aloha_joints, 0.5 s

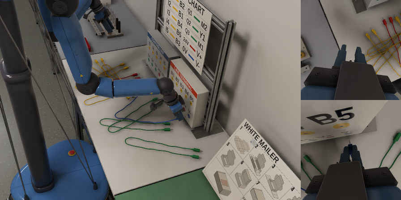R joints 19 4 90 8 -71 -20, 535 -341 77, 41 0 -91, 0 -100 0, 11. L joints 40 -3 114 29 -100 -64, 425 367 176, 43 -26 -87, -52 -85 0, 26. Torso joints 789. Base. Camera -97 -1372 1182, 32 69 -65, 92 -38 5
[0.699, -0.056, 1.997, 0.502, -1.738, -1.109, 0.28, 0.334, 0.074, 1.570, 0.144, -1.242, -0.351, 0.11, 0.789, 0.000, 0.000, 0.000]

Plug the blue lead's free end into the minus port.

[0.700, -0.055, 1.997, 0.502, -1.738, -1.109, 0.28, 0.325, 0.105, 1.533, 0.144, -1.226, -0.343, 0.00, 0.789, 0.000, 0.000, 0.000]
